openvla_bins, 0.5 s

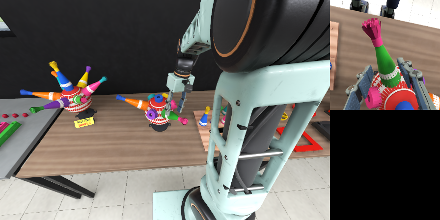R 44 0 599, -13 77 62, -87 22 -45, 58. Base. Camera 661, 0 -70 -71

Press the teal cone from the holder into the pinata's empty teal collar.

191 83 153 124 134 65 107 128 128 128
